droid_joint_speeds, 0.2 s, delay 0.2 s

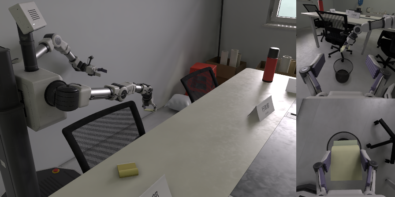R joints 80 -6 11 3 -44 161, 823 -148 580, 40 10 -91, 38 -92 7, 67. L joints 114 19 76 83 -75 41, 699 201 815, 35 -92 -16, -93 -36 5, 96. Torso joints 451. Camera -538 -1201 1462, 71 56 -42, 63 -78 2

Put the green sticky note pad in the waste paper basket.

[-0.13, 0.00, -0.33, -0.03, -0.20, 0.02, 0.40, 0.03, 0.00, 0.01, -0.01, 0.01, 0.02, 0.00, -0.071]
